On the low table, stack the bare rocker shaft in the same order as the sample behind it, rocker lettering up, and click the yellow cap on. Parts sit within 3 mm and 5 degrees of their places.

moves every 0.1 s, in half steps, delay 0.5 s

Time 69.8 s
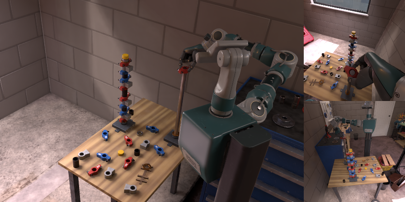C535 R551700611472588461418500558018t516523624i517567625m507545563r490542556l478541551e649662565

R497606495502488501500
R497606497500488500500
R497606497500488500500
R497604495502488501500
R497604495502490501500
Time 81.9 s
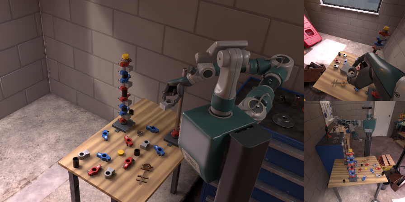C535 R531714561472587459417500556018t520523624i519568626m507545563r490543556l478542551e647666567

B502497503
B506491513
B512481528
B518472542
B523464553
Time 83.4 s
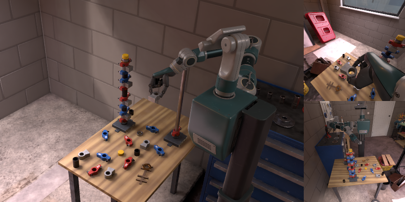C535 R513714579487587452403500526018t518523624i519568626m507545563r490543556l478542551e619666625

R503498497 B500500500
R512492507t504527491i501472489
R526486526500498500500
R545476541
R557466549t501527491i505474490
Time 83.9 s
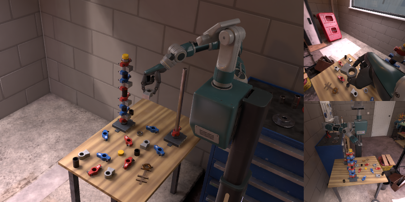C535 R508714582492587451401500516018t518523624i519568626m507545563r490543556l478542551e611666636

R561458558
R557456565500496500500t498526492i504473490
R549456571501492498500
R544456576501486498500
R544454576500482500500
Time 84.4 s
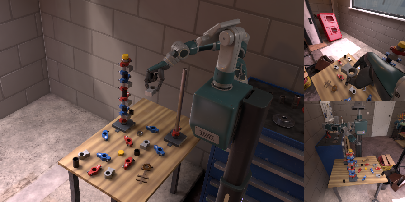C535 R515710589492587451401500516018t521523624i515567625m507545563r490543556l478542551e624671634

R547454573500478500500
R555456566501476498500
R558458561501474498500
R557464550501474498500
R548470536500476500500
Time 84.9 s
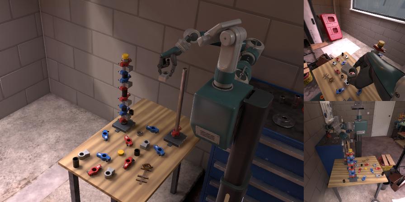C535 R529699608495587450400500509018t519523624i515568625m507545563r490543556l478542551e636676629

R534482511500482500500
R522492494501488498500t499527492
R511498489
hold
R501500496500498500500
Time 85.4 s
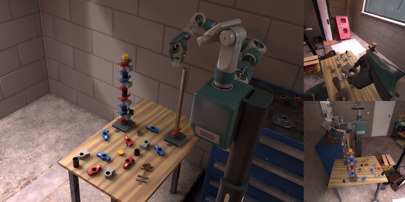C535 R544689625506586450401499487018t519523624i515567625m507545563r490543556l478542551e637676628

R501500498
hold
R500498492
R503498472496500499500
R507500450494500498500
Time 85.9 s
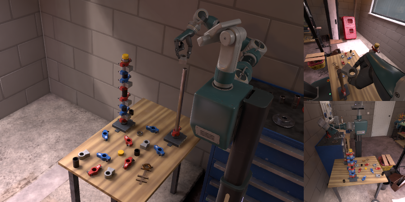C535 R548687625510586451402500480018t516523624i515567625m507545563r490543556l478542551e637676628

R510506440492500498500
R509512442492500498500
R505512458492500500500
R502508476
R501508490
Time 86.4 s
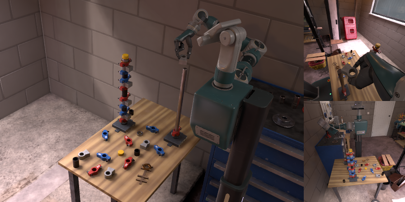C535 R549687622511585449402500479018t516523624i515567625m507545563r490543556l478542551e638677627

R502510494
R501512496
R501518496
R499534496
R499554496500498500500
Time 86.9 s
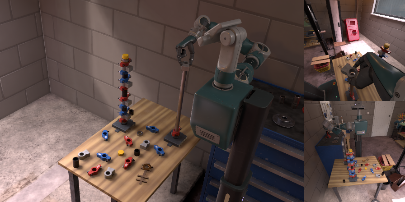C535 R550690611511582445402499479018t516523624i515567625m507545563r490543556l478542551e642680625

R499576498500492500500
R499596498500486500500
R497604495500480500500
R497604495502474501500
R497602495502470501500
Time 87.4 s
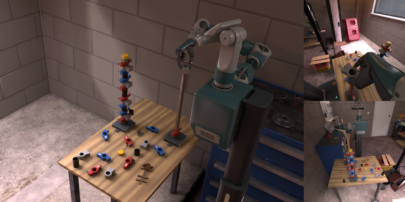C535 R550697611512582444402499479018t516523625i515567625m507545563r490543556l478542551e644681624

R498600493502468501500
R498594493502466501500
R498588493500466500500
R498582493500466500500
R498578493502466501500
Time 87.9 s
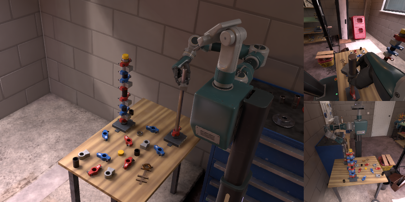C535 R550723611521582447408499461018t515523625i515567625m507545563r490543556l478542551e638680628

R498576491502466501500e425494525
R500576492502466501500e420492522
R500574494502466501500e424512515
R500576492500466500500e433536509
R500578492500466500500e432548505
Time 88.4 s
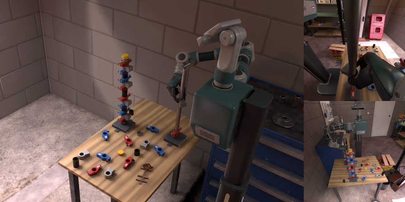C535 R550748610537582456424499435018t515523625i515567625m507545563r490543556l478542551e622682635

R500582492502466501500e434546501
R500580492502468501500e435542497
R500574492502472501500e438540494
R502558492500480500500e450534493
R502540494500486500500
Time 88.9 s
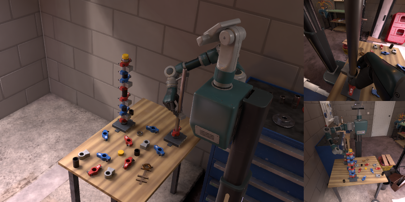C535 R550769610549582470449499414019t515522625i515567625m507545563r490543556l478542551e602687639

R502524494
R502514494
R501506496
hold
hold
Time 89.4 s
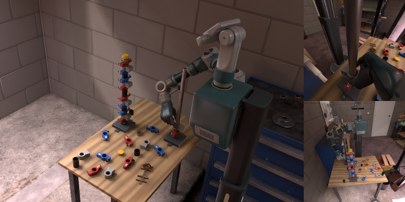C535 R551788610554582483471499404019t515522625i515566625m507545563r490543556l478542551e588696637

R502500499t500515497i502487497
R502500501t499500500i500499500
Rt500499500i500501500
Rt500498500i500501500
R500498500t500498500i500501500
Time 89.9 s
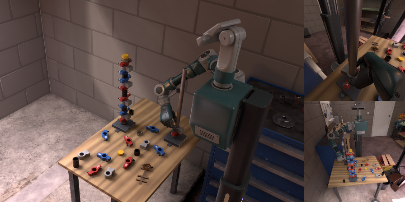C535 R550790610555582484474499404019t516522625i515567625m507545563r490543556l478542551e587698637

R500494500502502501500t500498500i500502500
R494488500502508501500t500494500i500509500m500499504r500499504l501498503
R487484503502516501500t500490500i501515500m500499506l500499503
R480482505502524501500t500486500i501517500m500500506r500498507l500499503
R478480506501532502500t499484500i500517500m499500506l501498503
R476480506501536502500t500483500i500517500m499500506r500501503l501498504
R476482506501536502500t500487499i500513499r500500502
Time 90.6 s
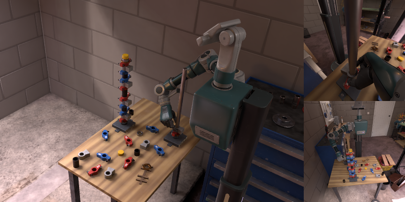C535 R550790610554582484472500404024t516518625i515570625m507545563r490543556l478542551e588697637

R469482506501536502500i500507499r500500502e522488502
R465482507503538505500r500499502l501500502e518488503
R461482506505538505500
R461482506505536505500
R459482506505536505500l500500501
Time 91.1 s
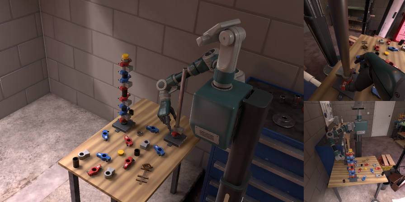C535 R544785612546583470445500416063t515494625i515601625m506544573r490541564l478539557e594695638

R457484505505536503500
R458486503505536503500
R460488502507536504500
R463492500507536504500
R465494501505536503500e510488501
